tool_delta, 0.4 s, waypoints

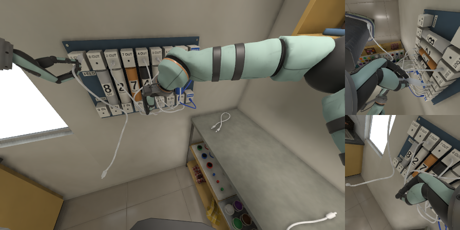R -91 259 332, -19 97 -14, -60 0 80, 0, tips 8 43 100, 16 35 102, 5 38 57. L -296 104 368, 57 -5 82, -21 -97 9, 0, tips 10 -33 104, 19 -48 106, 4 -41 105. Base. Head 4 38. Camera 1504, 0 64 77, 100 0 0

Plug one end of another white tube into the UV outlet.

R500500500t502495502i501507502m500499500 L500500500500500500501t504492497i499507498m500502499 B500500500
